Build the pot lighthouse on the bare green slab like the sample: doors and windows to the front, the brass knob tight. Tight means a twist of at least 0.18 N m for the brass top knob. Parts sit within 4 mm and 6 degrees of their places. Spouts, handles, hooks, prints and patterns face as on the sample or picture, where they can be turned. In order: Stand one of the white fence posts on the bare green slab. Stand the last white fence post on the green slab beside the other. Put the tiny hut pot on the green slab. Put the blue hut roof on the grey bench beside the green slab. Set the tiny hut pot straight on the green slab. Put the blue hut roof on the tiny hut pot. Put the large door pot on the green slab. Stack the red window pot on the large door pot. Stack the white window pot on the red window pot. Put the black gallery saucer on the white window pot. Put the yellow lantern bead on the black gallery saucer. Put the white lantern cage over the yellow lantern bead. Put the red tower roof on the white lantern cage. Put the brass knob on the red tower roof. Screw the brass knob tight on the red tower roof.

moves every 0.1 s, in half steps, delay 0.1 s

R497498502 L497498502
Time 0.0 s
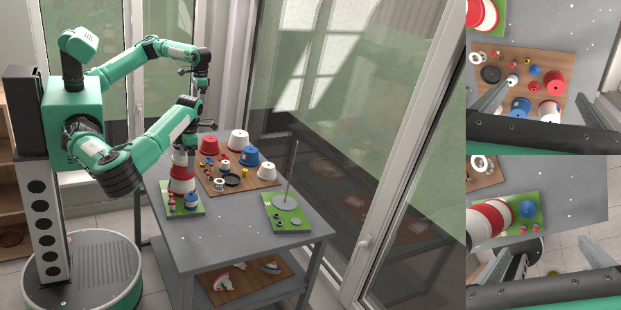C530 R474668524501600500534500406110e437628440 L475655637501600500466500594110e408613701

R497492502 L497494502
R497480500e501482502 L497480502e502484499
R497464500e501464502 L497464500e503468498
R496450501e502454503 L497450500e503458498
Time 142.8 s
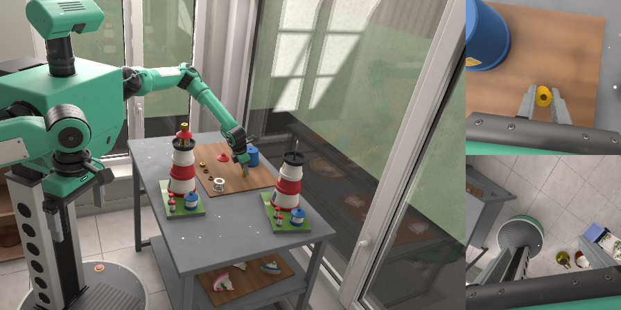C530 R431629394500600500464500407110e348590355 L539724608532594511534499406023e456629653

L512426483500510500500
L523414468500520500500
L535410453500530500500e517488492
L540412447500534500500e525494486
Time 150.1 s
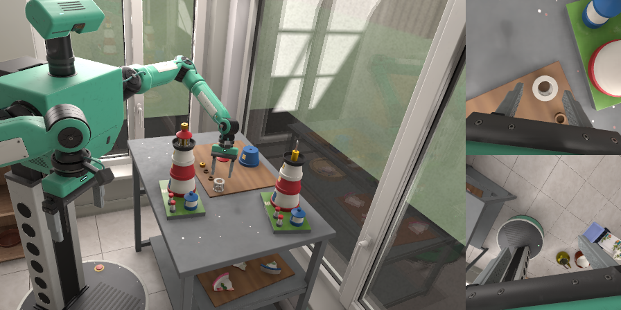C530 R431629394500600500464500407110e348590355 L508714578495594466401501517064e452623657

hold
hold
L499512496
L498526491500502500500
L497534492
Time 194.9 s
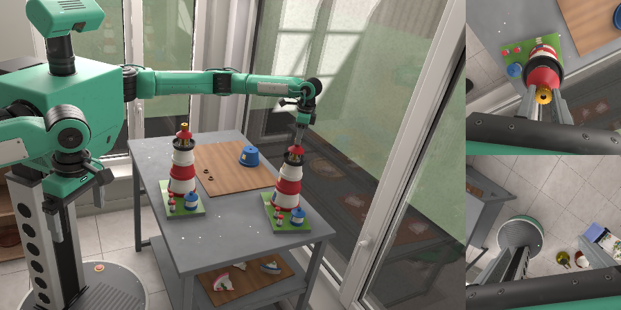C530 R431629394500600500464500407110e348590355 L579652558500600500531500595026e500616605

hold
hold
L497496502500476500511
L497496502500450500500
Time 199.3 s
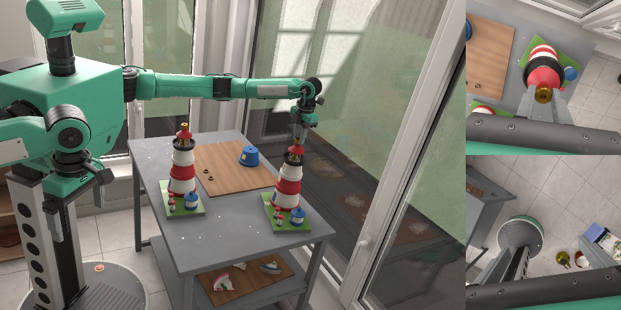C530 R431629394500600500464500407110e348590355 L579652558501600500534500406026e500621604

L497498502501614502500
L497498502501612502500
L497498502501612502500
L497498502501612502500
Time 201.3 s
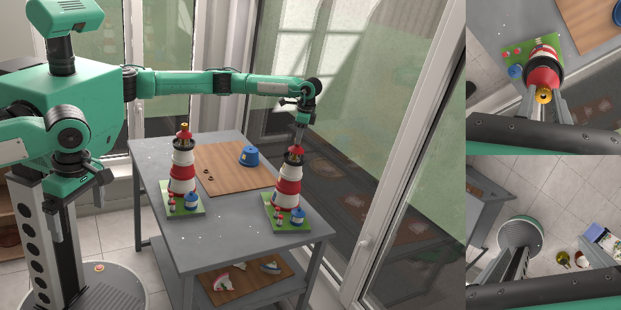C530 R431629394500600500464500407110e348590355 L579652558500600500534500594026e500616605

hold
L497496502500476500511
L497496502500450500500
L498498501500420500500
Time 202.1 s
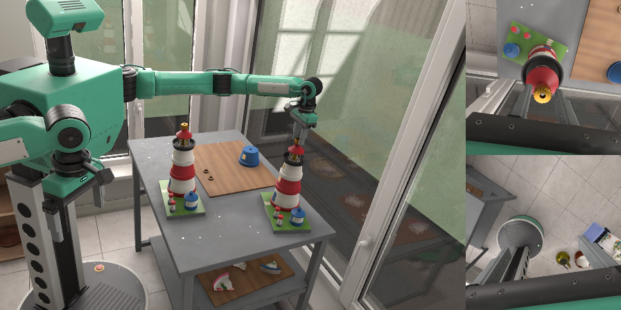C530 R431629394500600500464500407110e348590355 L579652558499600500444500583037e500617605

L498498501502388499500
L498498501500386500500
L498500501500386500500
L497500500500388500500
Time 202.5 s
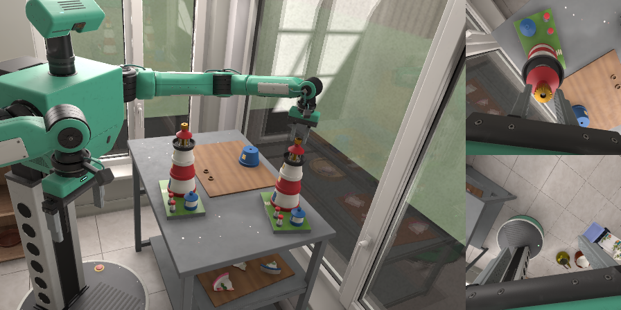C530 R431629394500600500464500407110e348590355 L579652558499600500401499514037e500618604

L496498501500388500500
L497496502500388500500
L498496501502386499500
L497498500502386499500
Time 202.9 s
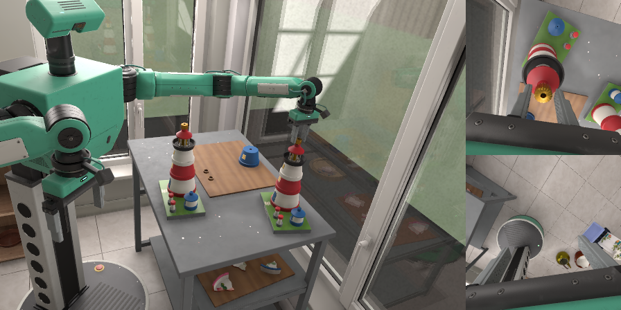C530 R431629394500600500464500407110e348590355 L579652558500600500423499436037e500619604

L497500500500388500500
L497498502500388500500
L497498502500388500500
L498498501500388500500
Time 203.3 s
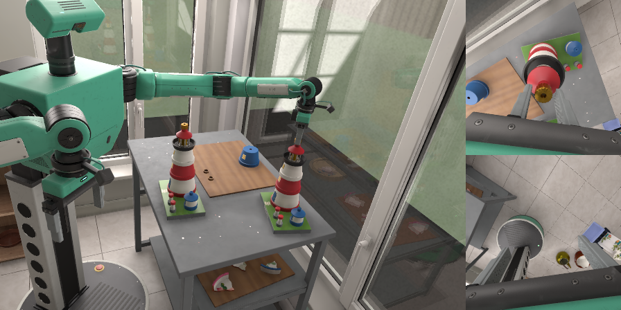C530 R431629394500600500464500407110e348590355 L579652558500600499495499400037e500620604

L498498501500386500500
L497498500500386500500
L497498500500388500500
L498498501501388502500
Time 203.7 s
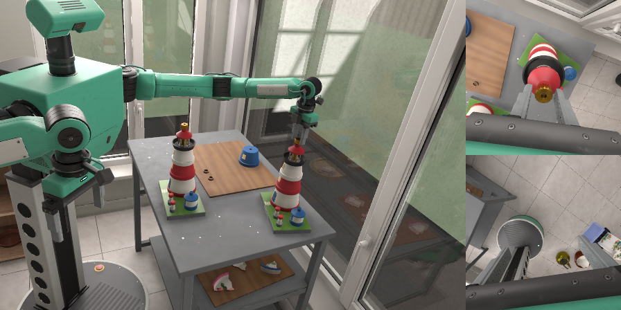C530 R431629394500600500464500407110e348590355 L579652558501600499571499429037e500622604

L498498501501388502500
L497498500502388499500
L497498500502386499500e503514488
L497498502500386500500
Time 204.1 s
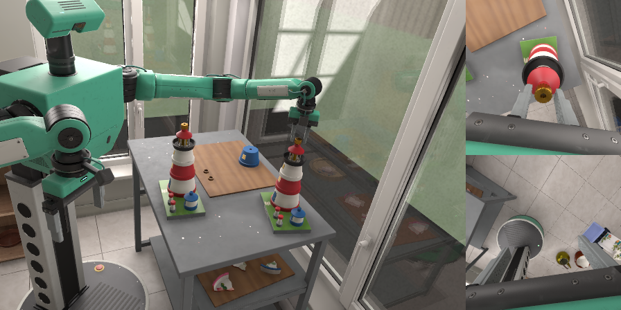C530 R431629394500600500464500407110e348590355 L579652558501600500600499505037e501623602

L497500502500392500500
L497498502500410500500
L497498500500438500486
L498498501500488500500
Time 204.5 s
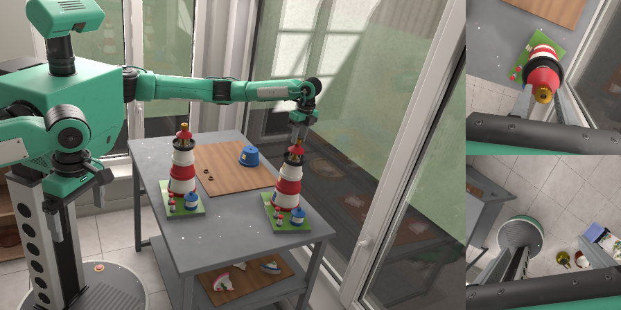C530 R431629394500600500464500407110e348590355 L579652558500600500577500564032e501625602

L498498501500536500500
L498498501500576500500
L498498501500600500500
L498498501500612500496
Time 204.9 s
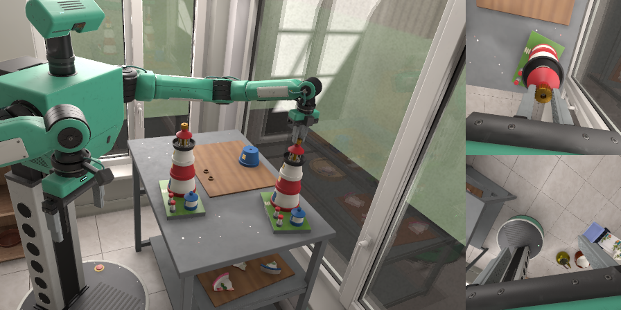C530 R431629394500600500464500407110e348590355 L579652558501600500597499523026e501624602

L497498502500614500500
L496498501500612500500
L496498501498612501500
L497498500498614501500
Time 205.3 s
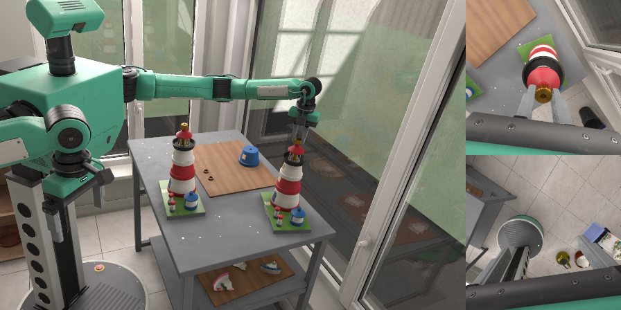C530 R431629394500600500464500407110e348590355 L579652558501600500582499443026e500622603

L496498501500614500500
L496498501500612500500
L496498501500612500500
L496498501500614500500
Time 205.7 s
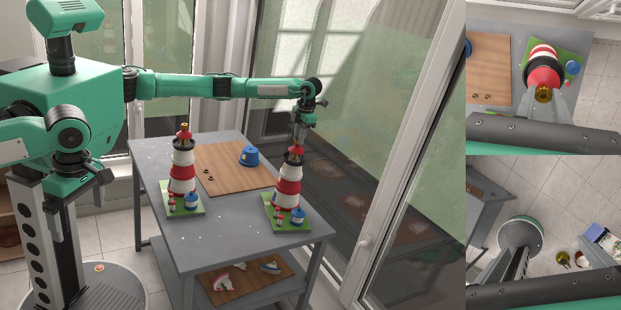C530 R431629394500600500464500407110e348590355 L579652558500600500514500401026e500621604

L496498501498614501500
L496498501498612501500
L496498501498612501500
L496498501498614501500
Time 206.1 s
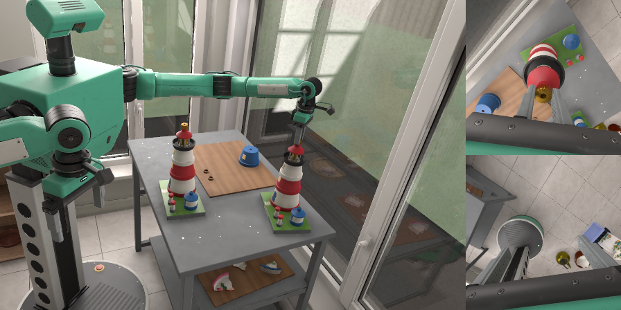C530 R431629394500600500464500407110e348590355 L579652558500600500436500423026e500619604

L497498502498614501500
L497498502498612501500
L497498502498612501500
L497498502498612501500
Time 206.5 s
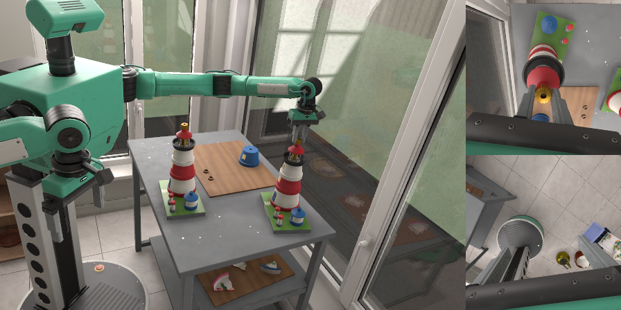C530 R431629394500600500464500407110e348590355 L579652558500600500400500496026e500618604

L497496502498612501500
L497496502500614500500
L497496502500614500500
L497496502500612500500
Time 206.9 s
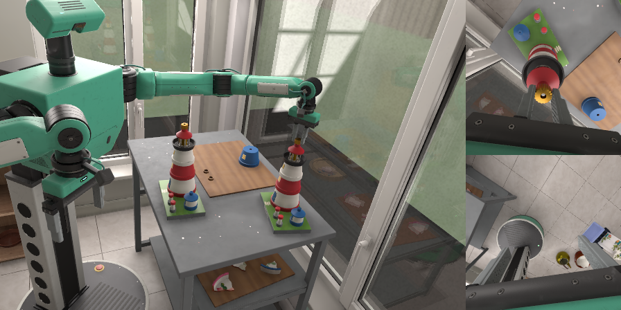C530 R431629394500600500464500407110e348590355 L579652558500600500430500571026e500617605

L497496502500612500500
L497496502500614500500
L497496502500610500500
L497496502500590500500
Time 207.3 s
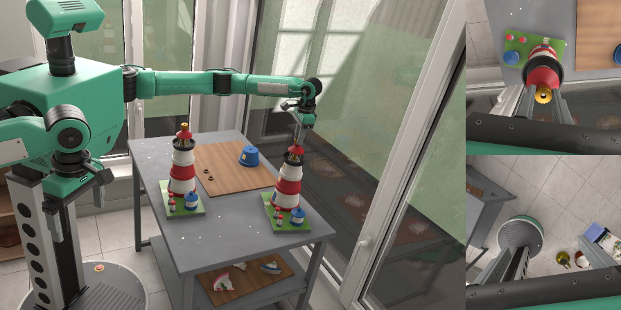C530 R431629394500600500464500407110e348590355 L579652558500600500504500600026e500616605

L497496502500564500500
L497496502500536500500
hold
hold
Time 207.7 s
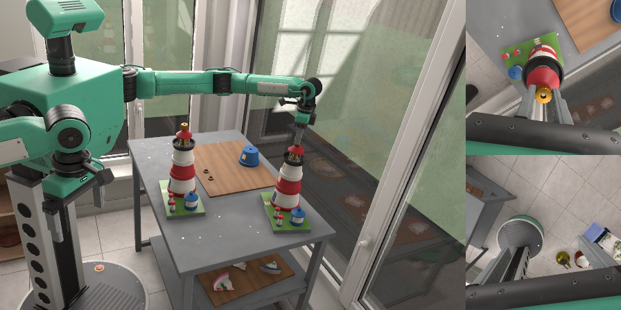C530 R431629394500600500464500407110e348590355 L579652558500600500535499594026e500616605

hold
L497496502500476500511
L497496502500450500500
L497498500500420500500
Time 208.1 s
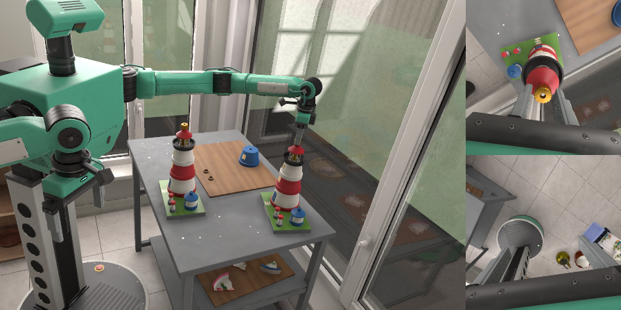C530 R431629394500600500464500407110e348590355 L579652558500600500518500598037e500616605

L499500498500398500500
L499500498500388500500
L498498501499388498500
L497498502500388497500
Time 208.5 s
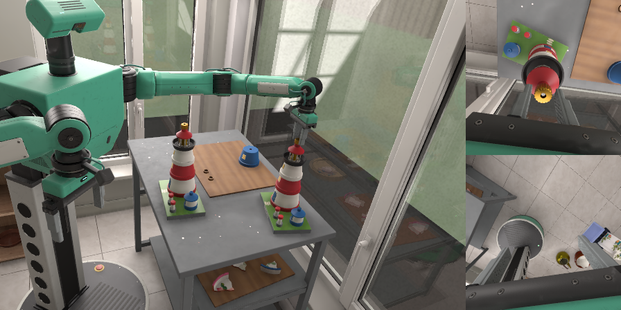C530 R431629394500600500464500407110e348590355 L579652558500600500443500582037e500617605

L497498502502388499500
L496498501500388500500
L497498500500386500500
L498498501500386500500
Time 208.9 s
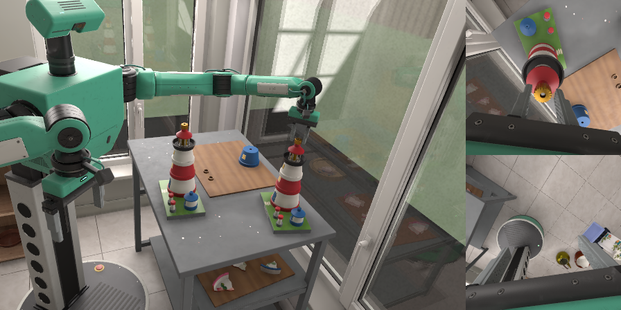C530 R431629394500600500464500407110e348590355 L579652558500600501401500514037e500618604

L498498501500388497500
L497498502500388497500
L497498502500388500500
L498498501500386500500
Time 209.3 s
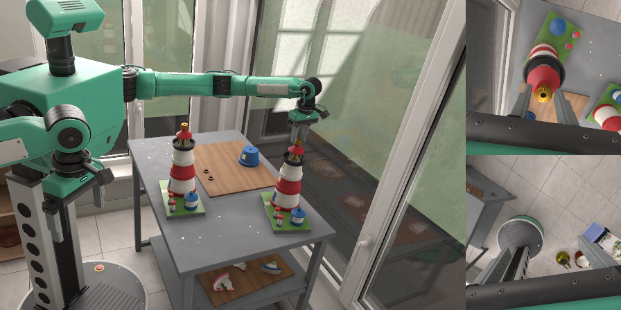C530 R431629394500600500464500407110e348590355 L579652558500600501423501436037e500619604

L497498500502386499500
L497498500502388499500
L497498500499388498500
L498498501499388498500
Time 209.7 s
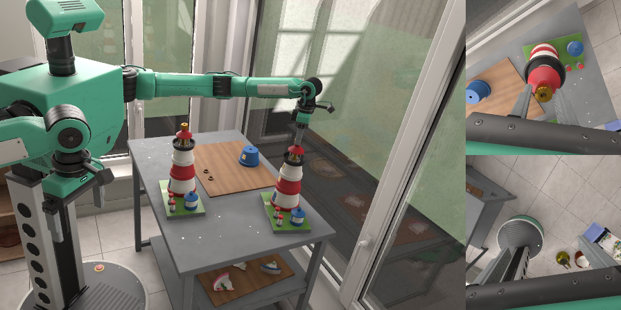C530 R431629394500600500464500407110e348590355 L579652558500600501495501400037e500620604

L497498502500388500500
L497498500500386500500
L497498500502386499500
L497498500502388499500
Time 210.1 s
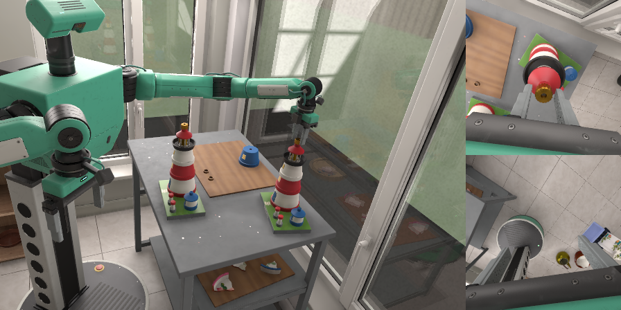C530 R431629394500600500464500407110e348590355 L579652558500600501571500429037e500621603

L497498500500388500500
L498498501500388500500
L497498502500388500500e503514488
L497498502502388499500
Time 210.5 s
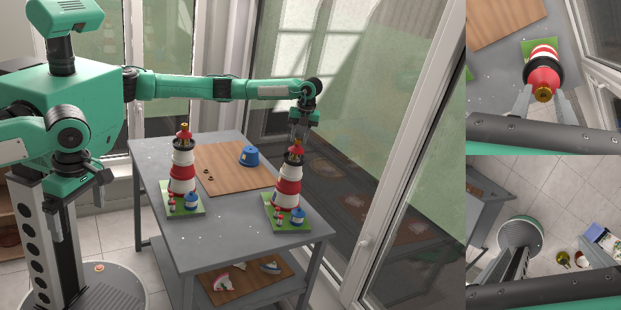C530 R431629394500600500464500407110e348590355 L579652558500600500600500504037e501623602

L497500502502390499500
L498498501500410500500
L497498500499438498486
L497498500500488500500
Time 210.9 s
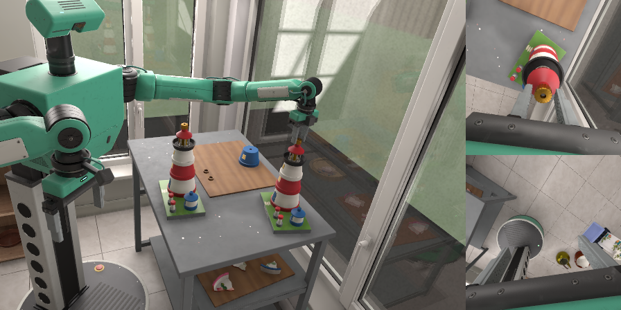C530 R431629394500600500464500407110e348590355 L579652558500600500577500564028e501625601

L497498502500536500500
L497498502500576500500
L497498502500600500500
L497498502500612500496
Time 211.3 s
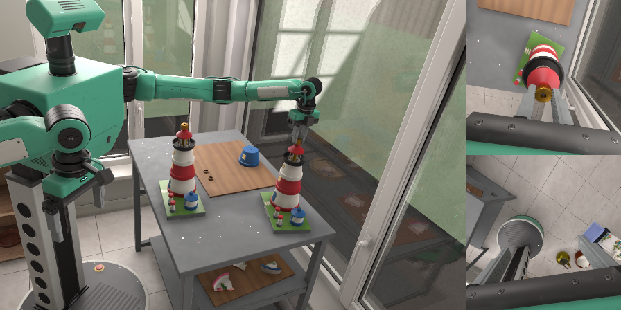C530 R431629394500600500464500407110e348590355 L579652558500600501597500522026e501624602

L497498502501612502500
L497498502501612502500
L497498502500614503500
L497498502500614503500
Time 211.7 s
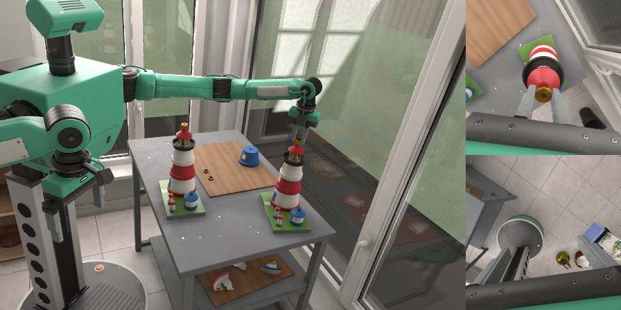C530 R431629394500600500464500407110e348590355 L579652558500600501582500443026e500622603

L497498502501612502500
L497498502500612500500
L497498502501614502500
L497498502501614502500
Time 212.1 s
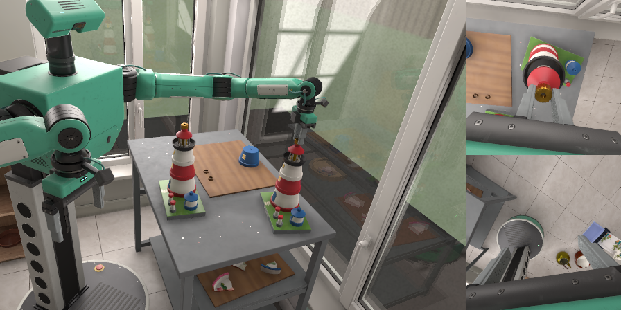C530 R431629394500600500464500407110e348590355 L579652558500600501513500401026e500621603

L497498502500612500500
L497498502500612500500
L497498502500612500500
L497498502501612502500
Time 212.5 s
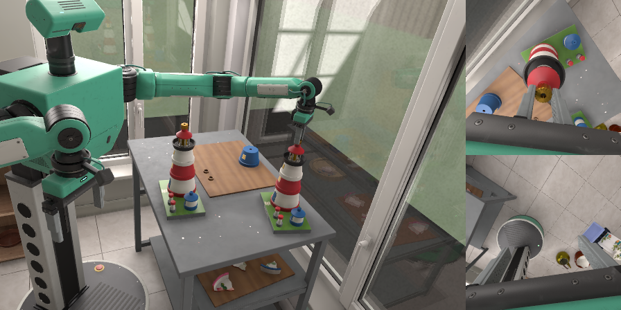C530 R431629394500600500464500407110e348590355 L579652558501600500436501423026e500619604

L497498502501614502500
L497498502500614500500
L497498502498612501500
L497498502500612503500
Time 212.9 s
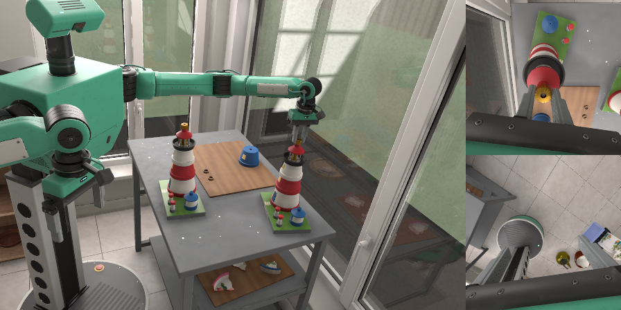C530 R431629394500600500464500407110e348590355 L579652558501600500400501496026e500618605

L497498502501614502500
L497498502501614502500
L497498502501612502500
L497498502501612502500
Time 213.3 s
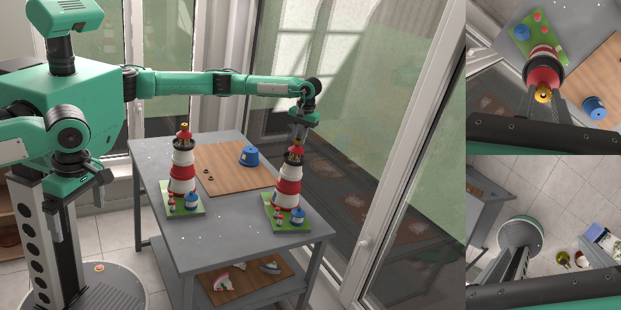C530 R431629394500600500464500407110e348590355 L579652558501600500430501571026e500617605

L497498502501614502500
L497498502501614502500
L497498502501608502500
L497496502501590502500
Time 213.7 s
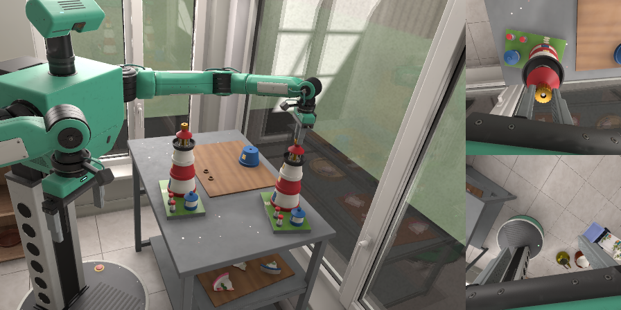C530 R431629394500600500464500407110e348590355 L579652558500600500504500600026e500616605

L497496502501566502500
L497496502500536500500
hold
hold
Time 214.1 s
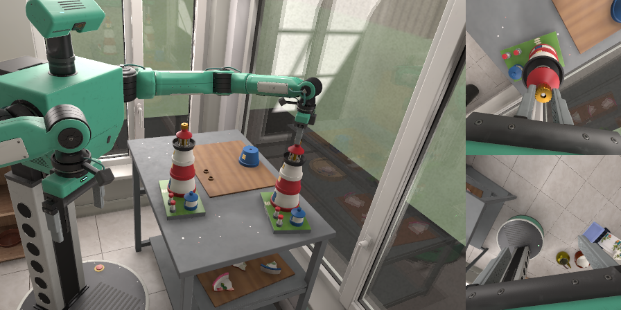C530 R431629394500600500464500407110e348590355 L579652558500600500535500594026e500616605

L497496502500476500511
L497496502500450500500
L497498500500420500500
L497500500500400500500
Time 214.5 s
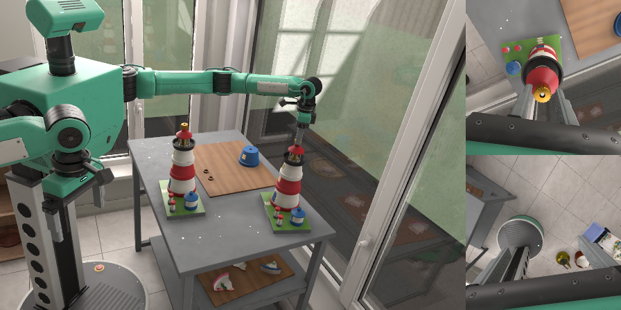C530 R431629394500600500464500407110e348590355 L579652558500600500501500600037e500616605

L497500500500390500500
L498498501500386500500
L498498501500386500500
L497498500500388500500
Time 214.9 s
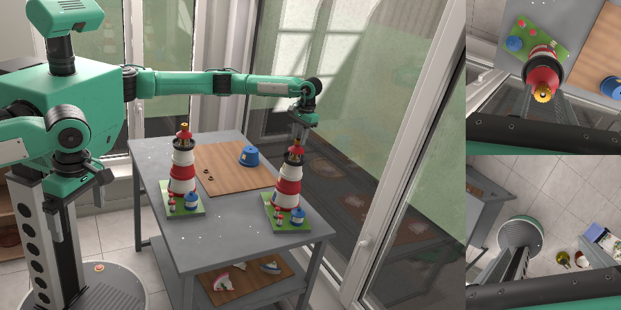C530 R431629394500600500464500407110e348590355 L579652558500600500428500569037e500617605

L497498500500388500500
L498498501500388500500
L497498502500386500500
L496498501502386499500
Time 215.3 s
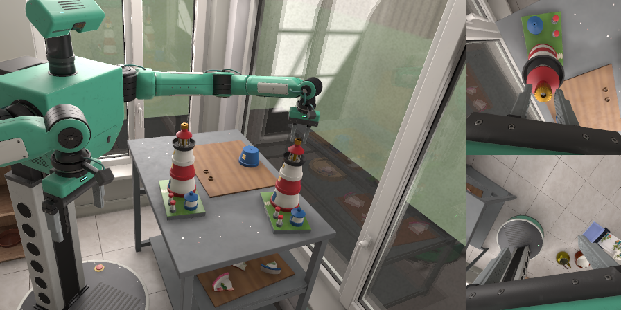C530 R431629394500600500464500407110e348590355 L579652558500600500400500493037e500618604

L498498501502388499500
L498498501500388500500
L498498501500388500500
L497498500500388500500
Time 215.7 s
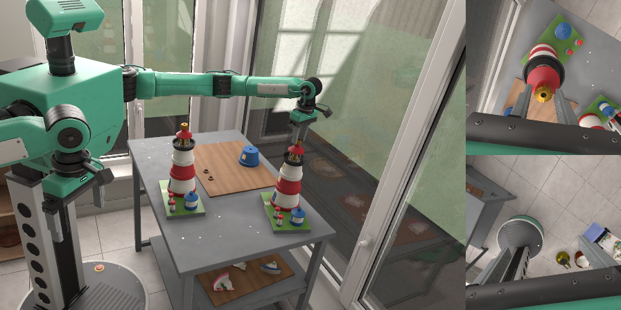C530 R431629394500600500464500407110e348590355 L579652558500600500438500422037e500619604

L497498500500386500500
L497498502500386500500
L497498502500388500500
L498498501500388500500
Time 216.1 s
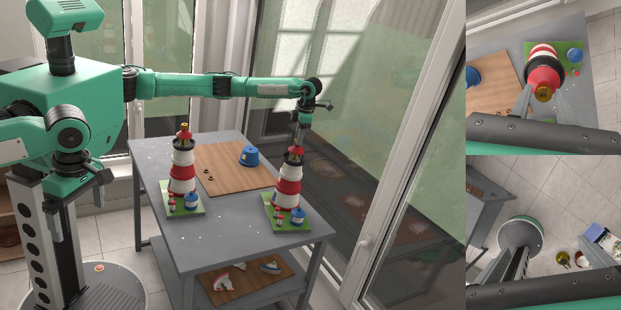C530 R431629394500600500464500407110e348590355 L579652558500600499516500401037e500620604

L497498500500388500500
L497498500502388499500
L498498501503386500500
L498498501500386500500
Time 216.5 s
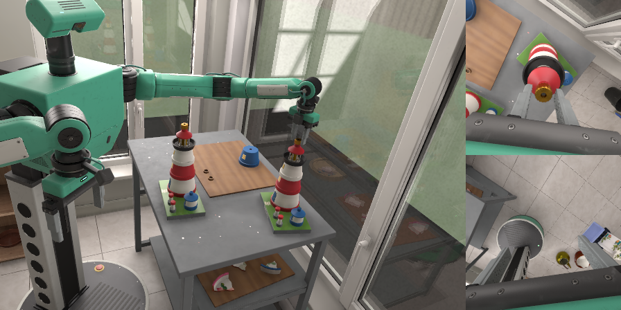C530 R431629394500600500464500407110e348590355 L579652558500600500584500445037e500622603

L496498501500388500500
L496498501500388500500e503516488
L498498501500386500500
L498500501500390500500
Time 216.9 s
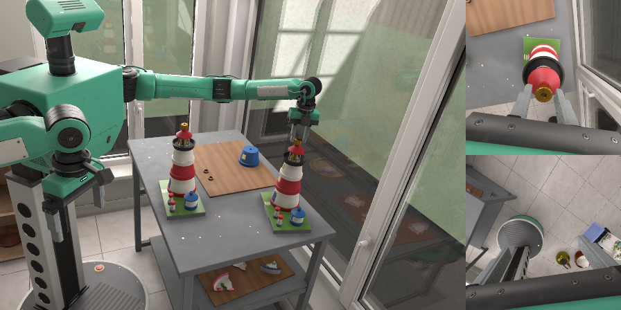C530 R431629394500600500464500407110e348590355 L579652558500600500597500525037e501624602

L498498501500410500500
L496498501500440500486
L497496502500488500500
L498498501500536500500
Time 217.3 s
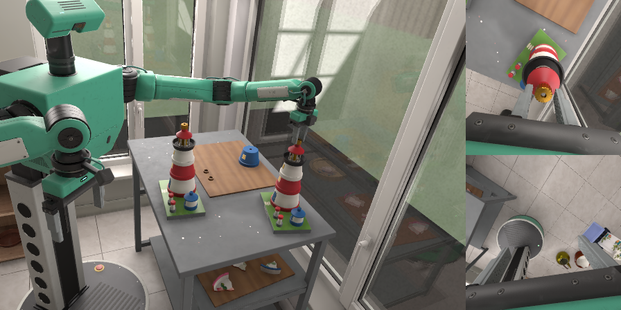C530 R431629394500600500464500407110e348590355 L579652558500600500577500563026e501625602

L498498501500576500500
L498498501500600500500
L498498501500612500496
L498498501500614500500
